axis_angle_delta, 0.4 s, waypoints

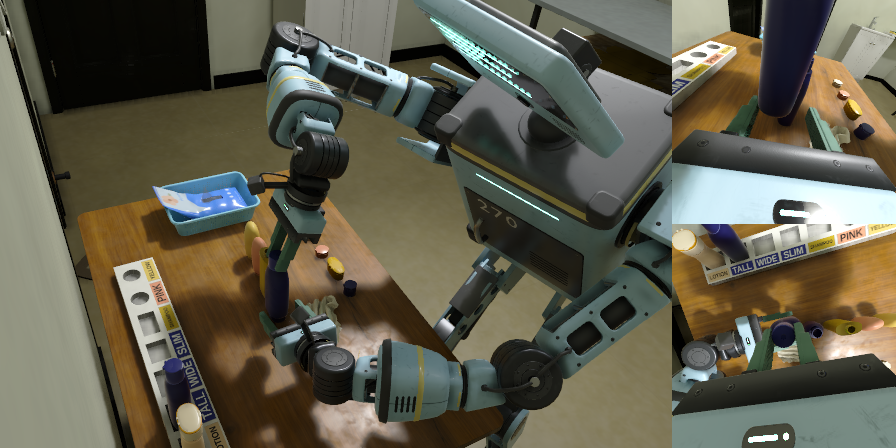R 522 -230 921, 33 -9 -94, -27 -96 0, 29. L 510 -230 771, -24 -94 -24, -97 24 0, 64. Base. Camera 989 350 1598, -56 -54 -62, -73 68 7

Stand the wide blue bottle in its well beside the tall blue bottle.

right position: 15.4 -2.5 0.6; rotation: 0.40 0.69 0.61 0.7; gripper: 0.0
left position: 0.0 0.0 0.0
